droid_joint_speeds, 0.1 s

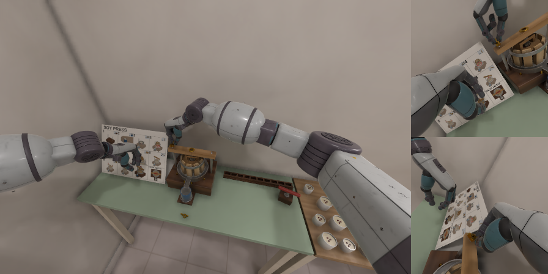R joints 88 15 -81 84 73 -50 7, 724 233 254, -1 13 -99, 48 87 11, 0, tips 21 50 153, 25 69 155, 9 56 78. L joints 94 82 -99 120 51 -45 48, 592 408 195, 1 0 -100, -99 10 -1, 14, tips 22 -41 153, 34 -75 155, 9 -76 155. Torso joints 536. Base. Head 6 38. Camera 155 9 746, 78 8 -62, 11 -99 0

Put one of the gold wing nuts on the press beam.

[-0.44, -0.06, 0.42, 0.44, -1.53, -0.79, 1.67, 1.00, 0.005, 0.013, -0.005, 0.003, -0.015, -0.005, 0.000, 0.000, 0.000, -0.01, 0.00, -0.01, 0.00, -0.01, 0.00, 0.01, 0.88, 0.000, 0.000, 0.000, 0.000, 0.000, 0.000, 0.000, 0.000, 0.000, 0.003, 0.000, 0.000, 0.00, 0.00, 0.00]
